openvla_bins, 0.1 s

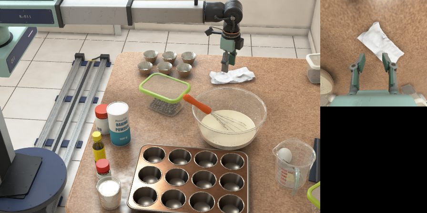R 263 -160 1786, 2 77 64, 55 -54 64, 48. Base. Camera 1988, -3 -78 -63

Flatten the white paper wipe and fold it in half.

118 132 129 128 129 129 72 128 128 128
